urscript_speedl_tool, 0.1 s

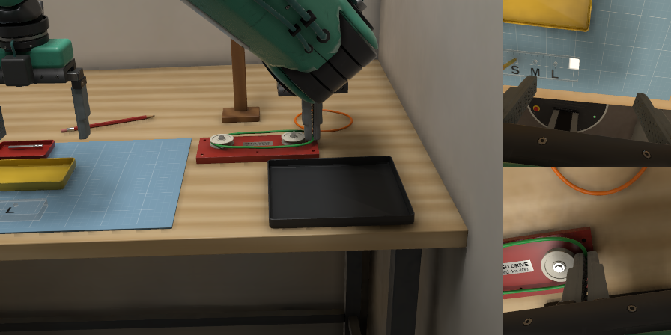R 82 446 1026, 1 100 0, 100 -1 2, 3. L -305 349 848, 0 100 0, 100 0 -8, 110. Camera 476, -2 44 90, 100 4 0

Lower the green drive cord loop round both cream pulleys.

speedl(in_tool([-0.040, 0.003, 0.003, 0.00, -0.01, 0.73]), a=5) # right
rq_move(254) # right
speedl(in_tool([0.000, 0.000, 0.000, 0.00, 0.00, 0.00]), a=5) # left
rq_move(0) # left
